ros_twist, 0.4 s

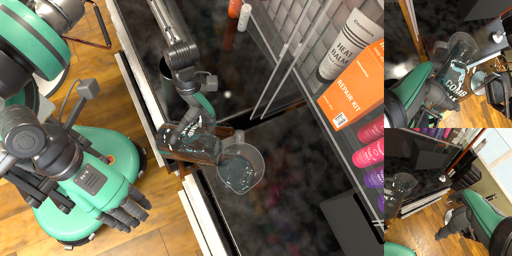R 426 72 386, 0 0 -100, 100 0 0, 96, tips 15 -12 123, 21 106 124, 4 106 125, -13 107 122, -28 104 102. L 443 266 163, 19 -83 -52, -53 -53 66, 94, tips 13 9 124, 20 -100 125, 4 -98 125, -13 -98 121, -28 -92 108. Camera 577 78 1030, -17 24 -96, 81 59 1

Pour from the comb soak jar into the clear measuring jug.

right_twist: {linear: {x: 0.000, y: 0.000, z: 0.000}, angular: {x: 0.00, y: 0.00, z: 0.00}}
right_gripper: {position: 0.096}
right_thumb: {thumb_x: 0.000, thumb_y: 0.000, thumb_z: 0.000}
right_index: {index_x: 0.000, index_y: 0.000, index_z: 0.000}
right_middle: {middle_x: 0.000, middle_y: 0.000, middle_z: 0.000}
right_ring: {ring_x: 0.000, ring_y: 0.000, ring_z: 0.000}
right_little: {little_x: 0.000, little_y: 0.000, little_z: 0.000}
left_twist: {linear: {x: -0.017, y: -0.004, z: -0.011}, angular: {x: 0.05, y: -0.26, z: 0.00}}
left_gripper: {position: 0.079}
left_thumb: {thumb_x: 0.000, thumb_y: 0.000, thumb_z: 0.000}
left_index: {index_x: 0.000, index_y: 0.000, index_z: 0.000}
left_middle: {middle_x: 0.000, middle_y: 0.000, middle_z: 0.000}
left_ring: {ring_x: 0.000, ring_y: 0.000, ring_z: 0.000}
left_little: {little_x: 0.000, little_y: 0.000, little_z: 0.000}
